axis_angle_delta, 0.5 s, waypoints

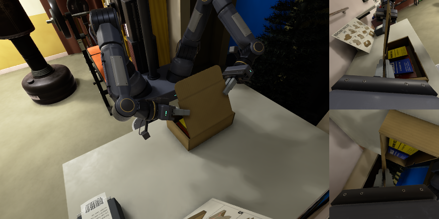R 525 -89 166, 14 90 -41, -86 -10 -49, 6. L 507 107 166, 32 -85 -41, -87 -8 -49, 5. Base. Camera 905 -318 611, -67 26 -69, 44 89 -9

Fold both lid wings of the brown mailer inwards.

right position: -2.3 0.0 -1.7; rotation: 0.13 -0.99 -0.04 15.2; gripper: 0.0
left position: -2.3 -0.4 -1.9; rotation: 0.10 -0.99 0.04 15.1; gripper: 0.0
base: 0.0 0.0 0.0
